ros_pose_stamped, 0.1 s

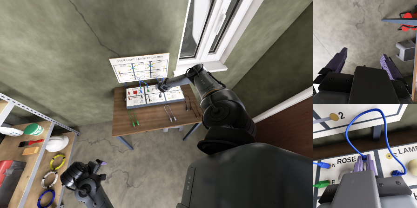R 431 -771 863, 38 -64 -67, -86 -51 0, 12. L 492 63 950, 0 0 -100, 0 -100 0, 94. Base. Head -69 57. Camera 186 -65 1668, 20 -51 -84, -93 -36 0
right_pose: {position: {x: 0.4306, y: -0.7709, z: 0.8628}, orientation: {x: 0.795, y: -0.451, z: 0.351, w: 0.201}}
right_gripper: {position: 0.0118}
left_pose: {position: {x: 0.4923, y: 0.0627, z: 0.9502}, orientation: {x: 1.000, y: 0.000, z: 0.000, w: 0.000}}
left_gripper: {position: 0.0940}
base: {forward: 0.0000, left: 0.0000, turn_left: 0.000}
head: {pan: -1.200, tilt: 0.998}

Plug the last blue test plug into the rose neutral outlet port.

right_pose: {position: {x: 0.4294, y: -0.7704, z: 0.8609}, orientation: {x: 0.797, y: -0.452, z: 0.348, w: 0.198}}
right_gripper: {position: 0.0218}
left_pose: {position: {x: 0.4919, y: 0.0630, z: 0.9505}, orientation: {x: 1.000, y: 0.000, z: 0.000, w: 0.000}}
base: {forward: 0.0001, left: 0.0002, turn_left: 0.000}
head: {pan: -1.199, tilt: 0.999}
